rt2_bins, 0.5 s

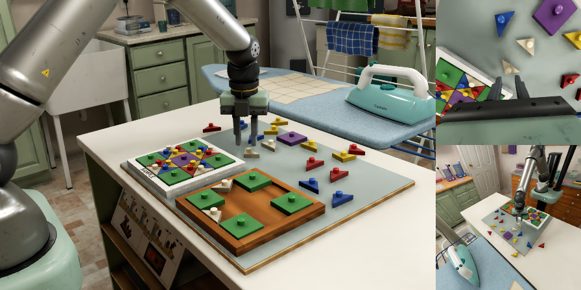R 609 97 63, -1 0 -100, 67 -74 0, 28. Base. Camera 35 -686 473, 49 78 -40, 83 -56 -7

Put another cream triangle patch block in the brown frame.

0 136 134 124 128 128 127 190 128 128 128
